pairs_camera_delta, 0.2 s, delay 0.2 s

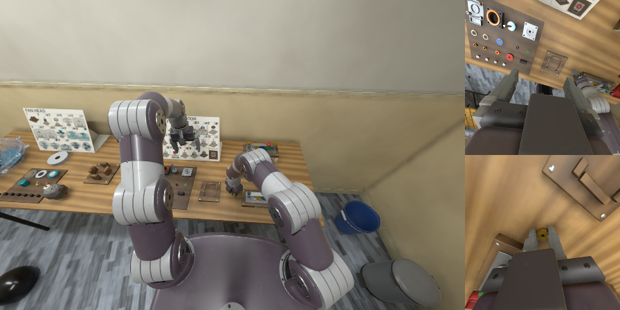R 7 224 915, -1 63 77, -66 -58 47, 25. L -216 -29 750, 0 65 76, 100 -7 6, 94. Base. Camera 861, 0 -64 -77

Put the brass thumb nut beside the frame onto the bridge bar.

R: position x=+1 y=-3 z=-4 rotation rx=-0.2 ry=-0.9 rz=-1.2 grip=-24 | L: position x=+0 y=+0 z=+0 | base forward=+0 left=+0 turn_left=+0.0
